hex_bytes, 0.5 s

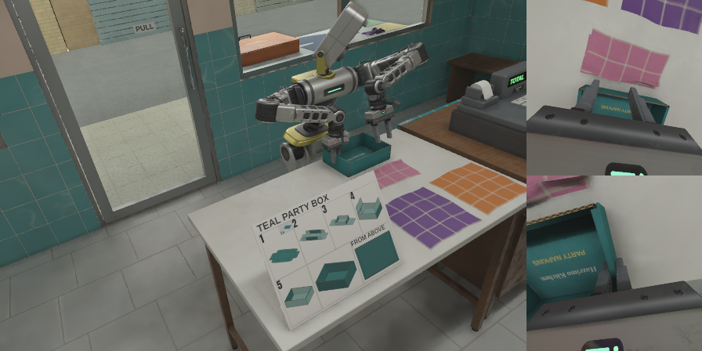R 225 844 1403, 0 100 0, -86 0 -51, 9. L 418 750 1387, 16 95 -27, -86 0 -51, 52. Base. Camera 1732, -6 54 84, 99 10 0

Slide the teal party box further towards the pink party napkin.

7FE7957F8800800800BE780080080080080080087B800800800
